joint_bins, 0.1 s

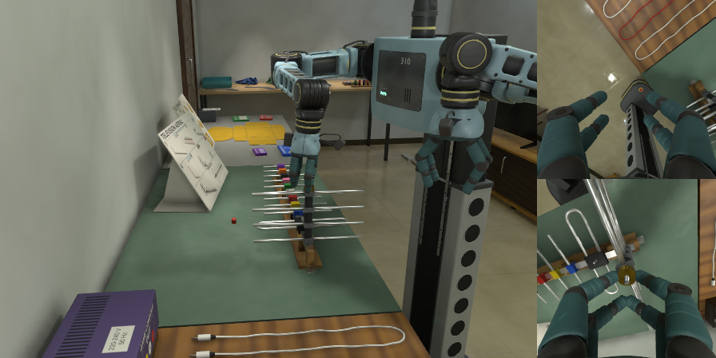R joints 88 2 -95 85 -96 87 -152, 428 69 212, 7 -5 -100, 57 82 0, 17, tips 18 -16 130, 19 17 131, -19 5 126, -19 -5 126. L joints 109 107 -93 132 -84 106 -30, 295 409 313, -2 1 -100, 56 -83 -1, 50, tips 19 33 131, 19 -33 131, -19 -33 131, -19 33 131. Torso joints 744. Base. Camera 864 990 579, -33 -88 -33, -93 36 -1

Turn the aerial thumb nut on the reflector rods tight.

126 128 130 128 129 132 172 6 128 128 128 128 128 128 128 128 128 128 128 128 128 128 128 128 128 128 128 114 128 128 128 128 128 128 128 128 128 128 128 128 128 128 128 128
